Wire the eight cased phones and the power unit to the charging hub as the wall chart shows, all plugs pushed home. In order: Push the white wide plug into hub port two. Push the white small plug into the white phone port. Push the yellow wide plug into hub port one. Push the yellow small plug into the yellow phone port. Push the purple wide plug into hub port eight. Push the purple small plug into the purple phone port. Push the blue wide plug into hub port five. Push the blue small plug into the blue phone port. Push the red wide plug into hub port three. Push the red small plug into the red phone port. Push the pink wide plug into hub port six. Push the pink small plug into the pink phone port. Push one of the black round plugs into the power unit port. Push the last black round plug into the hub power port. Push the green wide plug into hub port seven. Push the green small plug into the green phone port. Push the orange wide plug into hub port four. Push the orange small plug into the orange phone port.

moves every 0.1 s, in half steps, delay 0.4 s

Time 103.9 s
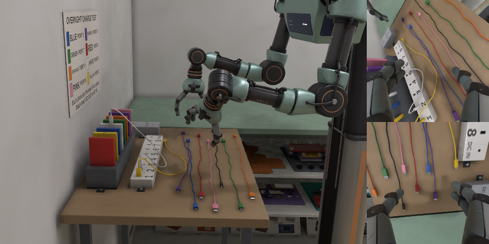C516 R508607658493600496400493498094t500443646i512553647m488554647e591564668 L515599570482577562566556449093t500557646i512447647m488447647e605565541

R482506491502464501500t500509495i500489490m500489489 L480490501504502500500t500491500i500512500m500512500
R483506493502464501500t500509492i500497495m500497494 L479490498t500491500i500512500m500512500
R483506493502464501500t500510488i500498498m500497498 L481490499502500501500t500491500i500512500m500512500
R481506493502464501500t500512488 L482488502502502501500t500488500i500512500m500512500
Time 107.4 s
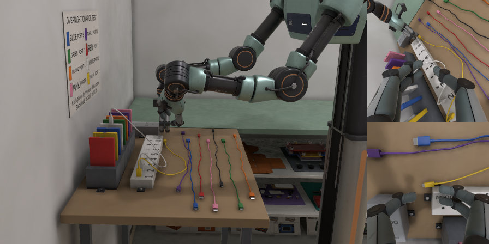C516 R481623647501600500504500400040t500471630i512527630m488528631e559549658 L489588570488570571563561451020t500519645i512482647m488482647e575553539

R504498501500536500500i500496501
R503496503500536500500t500503500i500496500
R503498503500536500500t500504500i500498500
R504498501500536500500t500505497i500496498m500496498
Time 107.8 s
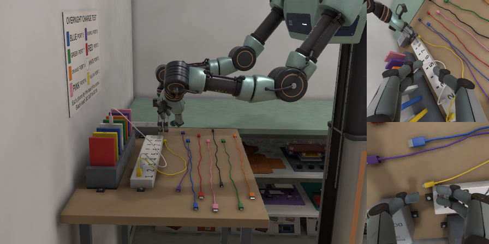C516 R481623647501600500490500401029t500476629i512522630m488522630e559549659 L489588570488570571563561451020t500519645i512482647m488482647e575553539

R504498501502536501500t500511494i500490496m500491496
R504498501502536501500t500501500i500499500m500499500
R504498501500536500500t500498503i500503502m500503502
R502498501499536502500
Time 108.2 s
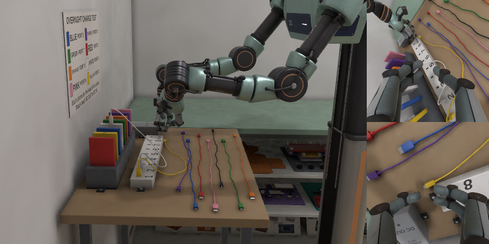C516 R482623648501600500463500407021t500480629i512518630m488518630e559550659 L489588570488570571563561451020t500519645i512482647m488482647e575553539

R501498503499536502500
R504498501500536500500
R504496501500536500500
R504496501500538500500
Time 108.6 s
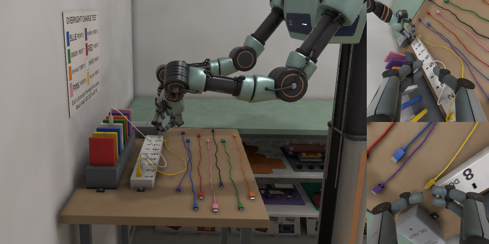C516 R482623648501600500439500420016t500483629i512516630m488516630e559550659 L489588570488570571563561451020t500519645i512482647m488482647e575553539

R504498501500536500500
R503498503500534500500
R503498503500536500500
R503498503500536500500
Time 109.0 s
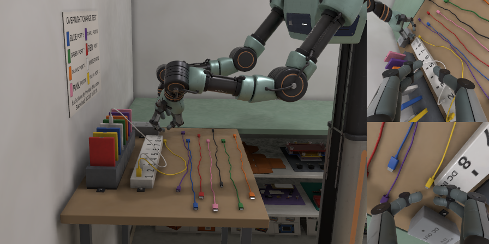C516 R482623648500600500420500440019t500482630i512517631m488517630e560550659 L489588570488570571563561451020t500519645i512482647m488482647e575553539

R504498501500536500500
R504498501500536500500
R504498501500536500500
R504498501500536500500
